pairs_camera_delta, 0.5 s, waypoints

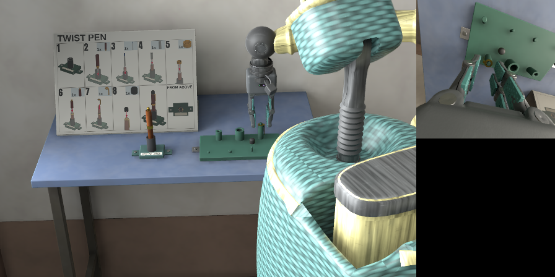R 150 -59 1974, 3 86 51, -100 3 0, 31. Camera 1049, -3 -85 -52

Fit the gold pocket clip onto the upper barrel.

position x=+0 y=-4 z=-2 rotation rx=+0.0 ry=+0.1 rz=-0.1 grip=-19
